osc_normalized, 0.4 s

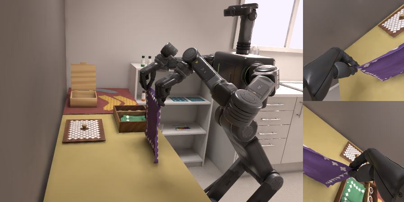R 443 -121 294, 3 0 -100, 100 0 3, 0, tips 15 41 125, 24 49 125, 7 50 127, -10 43 56, -22 42 51. L 442 148 294, 4 0 -100, -100 0 -4, 0, tips 15 -48 124, 26 -53 127, 3 -43 124, -10 -43 56, -22 -42 51. Base. Camera 755 1088 587, -26 -92 -28, -96 25 7

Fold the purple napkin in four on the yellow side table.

[0.330, -0.005, -0.330, 0.000, 0.000, 0.000, 0.99, 0.000, 0.000, 0.000, 0.000, 0.000, 0.000, 0.000, 0.000, 0.000, 0.000, 0.000, 0.000, 0.000, 0.000, 0.000, 0.332, -0.003, -0.334, 0.000, 0.000, 0.000, 1.00, 0.000, 0.000, 0.000, 0.000, 0.000, 0.000, 0.000, 0.000, 0.000, 0.000, 0.000, 0.000, 0.000, 0.000, 0.000, 0.000, 0.000, 0.000]
